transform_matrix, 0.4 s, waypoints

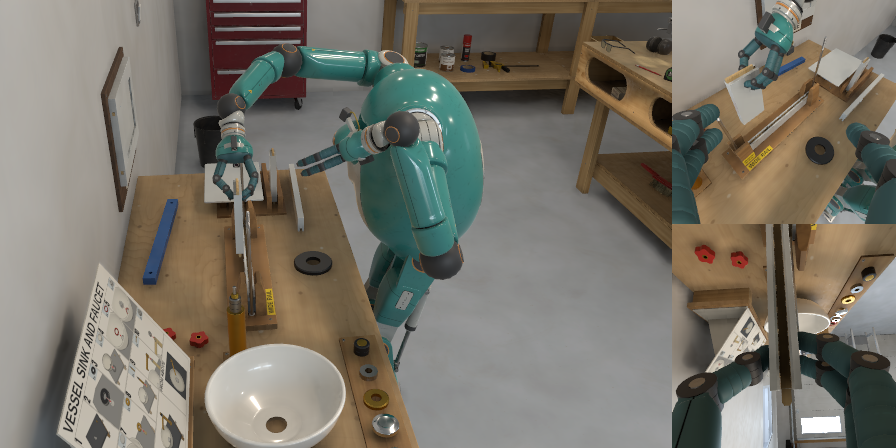R 445 294 306, -10 76 -64, -99 -12 1, 13, tips 0 -15 144, 12 15 145, -12 15 145. L 242 360 433, 64 -55 -54, -66 -75 0, 109, tips 0 64 145, 12 -63 147, -12 -63 147. Base. Camera 299 1714 1069, -6 -86 -51, -100 5 3
right matrix: 0.071 -0.993 -0.095 0.445 -0.637 -0.118 0.762 0.294 -0.768 0.007 -0.641 0.306; gripper: 0.013; thumb: 0.000 -0.015 0.144; index: 0.012 0.015 0.145; middle: -0.012 0.015 0.145
left matrix: 0.404 -0.657 0.636 0.242 -0.354 -0.754 -0.554 0.360 0.843 -0.001 -0.537 0.433; gripper: 0.109; thumb: 0.000 0.064 0.145; index: 0.012 -0.063 0.147; middle: -0.012 -0.063 0.147
base: 0.000 0.000 0.000

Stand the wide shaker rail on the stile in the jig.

right matrix: 0.070 -0.993 -0.094 0.421 -0.635 -0.117 0.764 0.331 -0.769 0.006 -0.639 0.289; gripper: 0.000; thumb: 0.000 0.008 0.132; index: 0.012 -0.004 0.137; middle: -0.012 -0.004 0.136
left matrix: 0.404 -0.658 0.636 0.242 -0.353 -0.753 -0.554 0.360 0.844 -0.001 -0.537 0.433; gripper: 0.110; thumb: 0.000 0.064 0.146
